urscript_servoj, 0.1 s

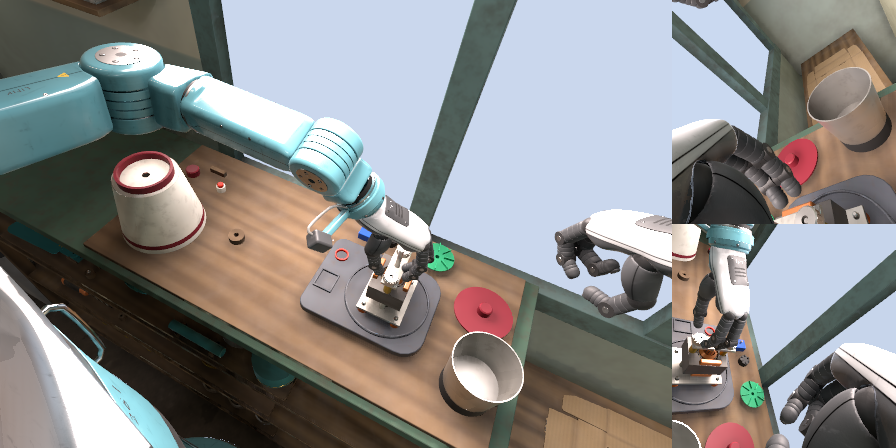R joints 96 63 -69 88 107 -77 -31, 525 -320 296, 0 0 -100, 55 83 0, 5, tips 18 33 106, 18 61 108, 6 43 74. L joints 91 7 -89 87 64 -55 31, 495 -121 166, 2 -3 -100, -57 82 -4, 26, tips 15 -27 124, 23 -67 125, 7 -68 125. Torso joints 296. Base. Camera 165 -236 657, 53 37 -76, 63 -78 7
servoj([1.6694, 1.1015, -1.2016, 1.5321, 1.8760, -1.3521, -0.5451]) # right
rq_move(242) # right
set_thumb([0.018, 0.033, 0.106]) # right
set_index([0.018, 0.061, 0.108]) # right
set_middle([0.006, 0.043, 0.074]) # right
servoj([1.5928, 0.1204, -1.5551, 1.5226, 1.1257, -0.9614, 0.5495]) # left
rq_move(187) # left
set_thumb([0.015, -0.027, 0.124]) # left
set_index([0.023, -0.067, 0.125]) # left
set_middle([0.007, -0.068, 0.125]) # left
set_torso([0.296])
set_base([0.000, 0.000, 0.0000])

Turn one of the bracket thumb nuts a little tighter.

set_index([0.018, 0.061, 0.107]) # right
servoj([1.5725, 0.1203, -1.5642, 1.5125, 1.1141, -0.9428, 0.5349]) # left
rq_move(186) # left
set_base([0.000, 0.000, -0.0001])
